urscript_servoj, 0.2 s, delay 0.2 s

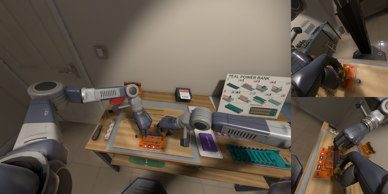R joints 49 91 -107 118 82 -38 2, 376 -62 944, -1 -1 -100, 38 93 -1, 15, tips 15 32 123, 23 64 125, 5 61 123, -10 40 61, -21 40 56. L joints 32 90 -103 89 128 -74 -91, 376 65 944, 0 0 -100, 74 67 0, 16, tips 16 -32 124, 24 -63 124, 6 -62 124, -10 -40 62, -21 -40 56. Torso joints 598. Base. Camera 116 10 1463, 72 9 -69, 13 -99 0
servoj([0.8619, 1.5867, -1.8612, 2.0552, 1.4240, -0.6676, 0.0377]) # right
rq_move(214) # right
set_thumb([0.015, 0.032, 0.123]) # right
set_index([0.023, 0.064, 0.125]) # right
set_middle([0.005, 0.061, 0.123]) # right
set_ring([-0.010, 0.040, 0.061]) # right
set_little([-0.021, 0.040, 0.056]) # right
servoj([0.5587, 1.5666, -1.8008, 1.5494, 2.2340, -1.2930, -1.5844]) # left
rq_move(212) # left
set_thumb([0.016, -0.032, 0.124]) # left
set_index([0.024, -0.063, 0.124]) # left
set_middle([0.006, -0.062, 0.124]) # left
set_ring([-0.010, -0.040, 0.062]) # left
set_little([-0.021, -0.040, 0.056]) # left
set_torso([0.598])
set_base([0.000, 0.000, 0.0000])

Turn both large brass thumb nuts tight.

servoj([0.8687, 1.5577, -1.8474, 2.0832, 1.3104, -0.7007, 0.1765]) # right
rq_move(254) # right
set_thumb([0.018, 0.057, 0.114]) # right
set_index([0.022, 0.051, 0.121]) # right
set_middle([0.005, 0.053, 0.120]) # right
set_ring([-0.010, 0.040, 0.058]) # right
set_little([-0.021, 0.040, 0.052]) # right
servoj([0.5310, 1.5778, -1.8090, 1.5287, 2.2508, -1.3271, -1.6412]) # left
rq_move(252) # left
set_thumb([0.018, -0.056, 0.115]) # left
set_index([0.022, -0.053, 0.121]) # left
set_middle([0.006, -0.054, 0.121]) # left
set_ring([-0.010, -0.040, 0.059]) # left
set_little([-0.021, -0.040, 0.053]) # left
set_base([0.000, 0.000, -0.0004])
